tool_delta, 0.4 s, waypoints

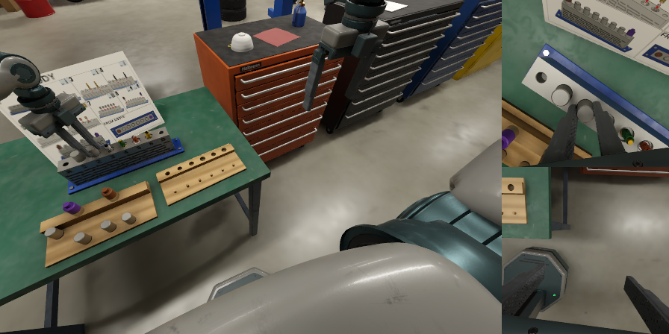R 211 296 447, 0 100 0, 92 0 39, 128. L -528 465 415, 0 100 0, 30 0 96, 26. Base. Camera 583, 0 80 59, 100 0 0

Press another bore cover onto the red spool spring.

R500501500 L499500513500500500474 B500500500
